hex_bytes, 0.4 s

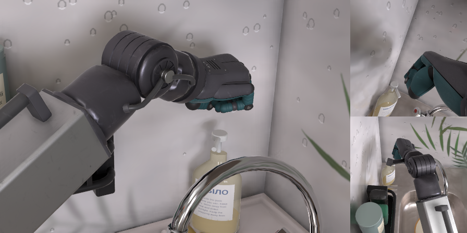R 75 345 774, 15 85 50, 80 -40 44, 0, tips 22 45 80, 18 50 119, 6 37 87, -9 32 78, -20 32 70. Camera 594, 1 43 91, 100 -2 0

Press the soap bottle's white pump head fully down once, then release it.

82D7FDA0C8507EB82EFFF800800800800800800800800800800800800800800800
